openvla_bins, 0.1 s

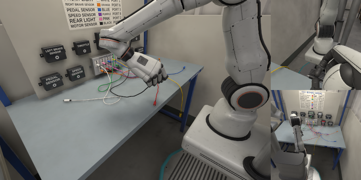R 103 -47 672, 32 51 80, 81 28 -51, 0, tips 24 54 154, 26 81 156, 9 64 89, -15 61 80, -32 60 72. Base. Camera 422, -2 -86 -52

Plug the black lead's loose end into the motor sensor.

128 121 124 128 128 128 0 128 128 128 128 128 128 128 128 128 128 128 128 128 128 128 128 128 128
